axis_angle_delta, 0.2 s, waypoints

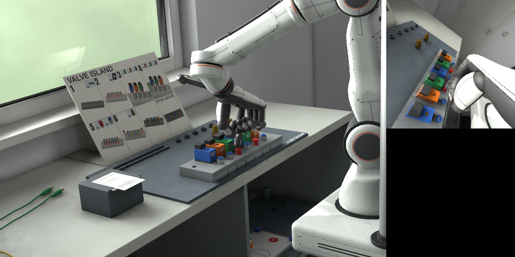R 454 0 73, 2 -2 -100, -8 -100 2, 0, tips 30 62 114, 25 65 176, 8 62 106, -14 57 94, -31 55 85. Base. Camera -564 1422 656, 61 -74 -29, -78 -62 -8

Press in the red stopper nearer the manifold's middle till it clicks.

position: -0.2 0.1 -0.4; rotation: 0.37 0.93 -0.01 1.4; thumb: 0.0 0.0 0.0; index: -0.1 0.5 0.2; middle: 0.0 0.0 0.1; ring: 0.0 0.0 0.0; little: 0.0 0.0 0.1
base: 0.0 0.0 0.0
